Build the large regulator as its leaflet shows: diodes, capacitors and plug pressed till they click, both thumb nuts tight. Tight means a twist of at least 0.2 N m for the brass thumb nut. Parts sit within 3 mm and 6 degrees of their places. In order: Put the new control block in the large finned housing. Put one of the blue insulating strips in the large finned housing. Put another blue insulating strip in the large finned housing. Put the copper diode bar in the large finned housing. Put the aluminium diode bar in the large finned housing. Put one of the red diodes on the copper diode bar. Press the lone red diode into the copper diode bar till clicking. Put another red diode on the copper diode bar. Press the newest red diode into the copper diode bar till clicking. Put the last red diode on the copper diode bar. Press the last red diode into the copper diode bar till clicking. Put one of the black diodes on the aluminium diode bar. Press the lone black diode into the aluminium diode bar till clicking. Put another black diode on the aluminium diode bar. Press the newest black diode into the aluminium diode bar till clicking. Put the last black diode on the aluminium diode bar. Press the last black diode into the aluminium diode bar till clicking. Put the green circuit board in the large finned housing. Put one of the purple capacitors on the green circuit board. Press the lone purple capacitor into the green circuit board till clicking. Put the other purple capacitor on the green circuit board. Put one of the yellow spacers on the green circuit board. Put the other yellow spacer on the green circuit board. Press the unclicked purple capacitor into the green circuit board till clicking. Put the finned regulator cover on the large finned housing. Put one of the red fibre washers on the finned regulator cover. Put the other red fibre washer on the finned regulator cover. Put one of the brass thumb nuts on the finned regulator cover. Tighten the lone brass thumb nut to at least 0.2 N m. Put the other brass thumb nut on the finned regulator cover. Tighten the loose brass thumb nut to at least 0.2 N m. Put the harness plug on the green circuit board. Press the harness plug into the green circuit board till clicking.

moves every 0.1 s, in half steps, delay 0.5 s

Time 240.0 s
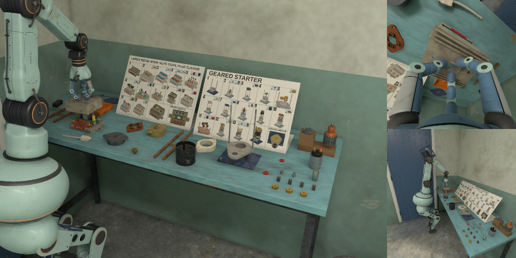C526 R379657651501600501410500543022t500483645i517510645m483510646e357546582

R504538495502500503500
R504538495502500503500
R503532498t500509496i478494489
R502526499
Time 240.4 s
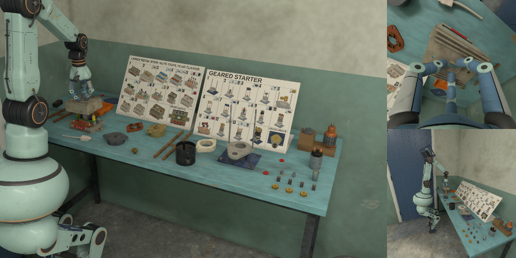C526 R379657651501600501410500543022t500483645i517510645m483510646e357546582

R499520498
R499514498501500502500m522494489
R500506500
R500500500500500500500
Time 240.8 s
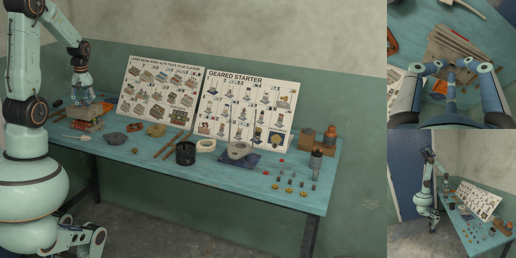C526 R380664650499600502410498543022t500483645i517510645m483510646e359547587

R500498500
hold
R500500500
R500506500497500495500
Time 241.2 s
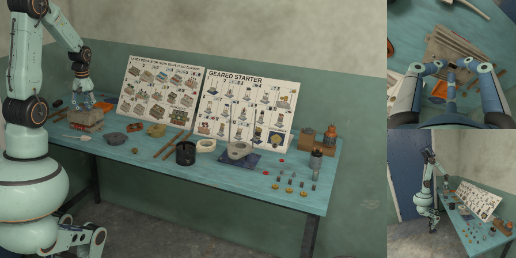C526 R380670650498600502410497543022t500483645i517510646m483510646e360548590

R498510501494500490500t500508496i478495489m522494488
R497510502494500487500
R497506499494500487500
R497504499496500491500t500507496
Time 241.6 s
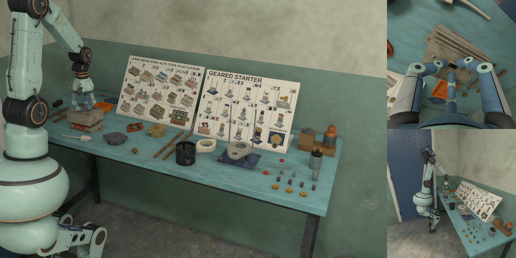C526 R380670650498600502410497543022t500483645i517510646m483510646e360548590

R498504501497500492500t500505497i484494492m516494492
Rt500502499i494499498m506498498
R500500500499500498500t500498501i501501500m499501500
Rt500496501i502502500m498502500
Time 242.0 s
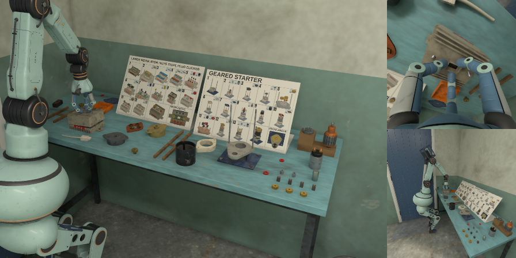C526 R380673650505600498410506543022t500483645i517510646m483510646e361549593

Rt500496501i503502500m497502500
Rt500497500
Ri501501500m499501500
Rt500497500i501501500
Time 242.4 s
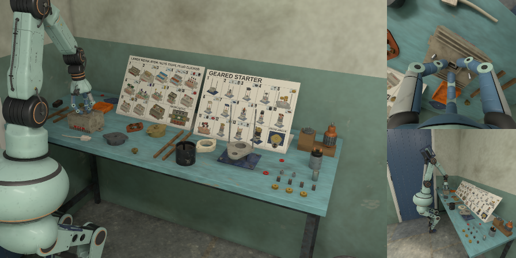C526 R380673650510599496410511543023t500483644i517510646m482510646e360549594

Rt500497501i501501500m499501500
Rt500497501i502500500
Rt500498501
Rt500498501
hold
R500494500
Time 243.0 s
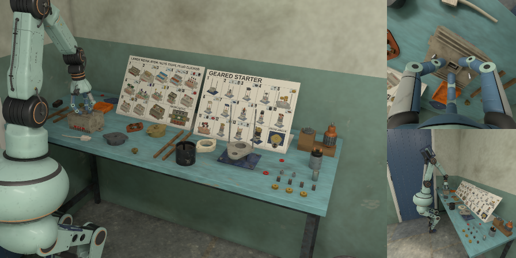C526 R380673650510599496410511543031t500478645i520512646m479512646e360549594

R500466500
R500442500
R500456500
R500484500
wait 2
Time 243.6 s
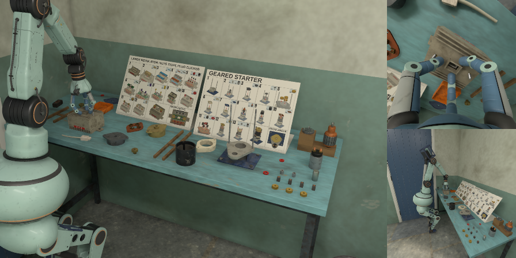C526 R380673650510599496410511543035t500474647i522512646m478513646e360549594

Ri501501501m499500501
Rt500492502i507505503m493504503
Rt500477504i523513505m477513505
Rt500456503i538522503m462522503
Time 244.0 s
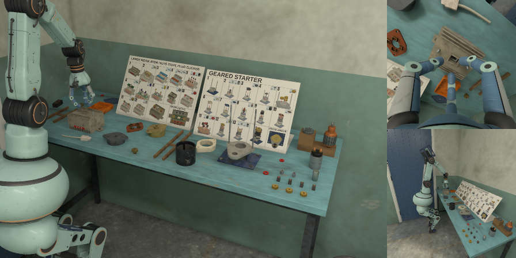C526 R380664650510599496410511543035t500474647i522512646m478513646e359547587

Rt500454498i538522498m459523497
Rt500467495i529517495m471517495
hold
Rt500494498
hold
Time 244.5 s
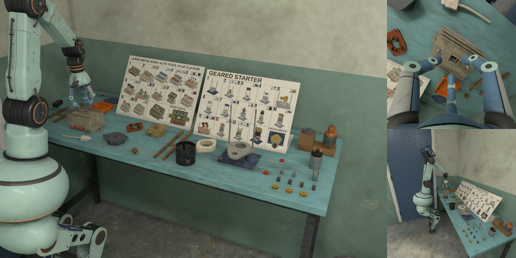C526 R380664650510599496410511543053t500466649i530517649m470517649e359547588

Rt500499500
B502497500
B508490500
B515482500
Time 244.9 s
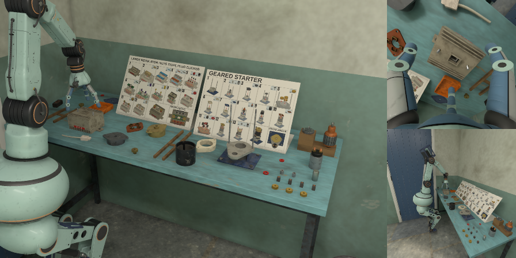C526 R380664650510599496410511543142t500420647i569540648m431540647e359547588

B518479500
B515482501
B508490501
hold
